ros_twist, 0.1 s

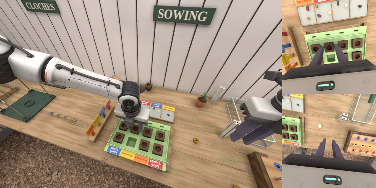R 299 -330 195, 0 0 -100, -28 -96 0, 27. L 406 28 64, 9 -3 -100, -28 -96 0, 48. Base. Head 0 46. Camera 151 0 561, 69 0 -72, 0 -100 0

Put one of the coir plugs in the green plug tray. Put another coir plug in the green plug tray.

right_twist: {linear: {x: 0.000, y: 0.000, z: 0.000}, angular: {x: 0.00, y: 0.00, z: 0.00}}
right_gripper: {position: 0.027}
left_twist: {linear: {x: -0.003, y: -0.002, z: 0.011}, angular: {x: 0.04, y: 0.08, z: 0.00}}
left_gripper: {position: 0.048}
cmd_vel: {linear: {x: 0.000, y: 0.000}, angular: {z: 0.00}}
head: {pan: 0.00, tilt: 0.00}
